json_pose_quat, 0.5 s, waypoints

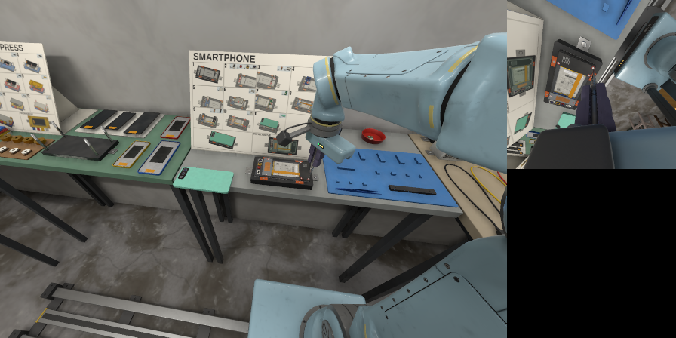R 387 95 101, 1 -1 -100, -79 -61 0, 7. Base. Head 8 46. Camera 20 196 426, 69 10 -72, 14 -99 0
{"arm": {"position": [0.387, 0.095, 0.101], "rotation": [0.003, 0.898, -0.440, 0.004], "gripper": 0.007}, "base": [0.000, 0.000, 0.000], "head": [0.141, 0.802]}

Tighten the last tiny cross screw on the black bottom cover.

{"arm": {"position": [0.384, 0.097, 0.101], "rotation": [0.004, 0.999, 0.033, 0.002], "gripper": 0.000}}
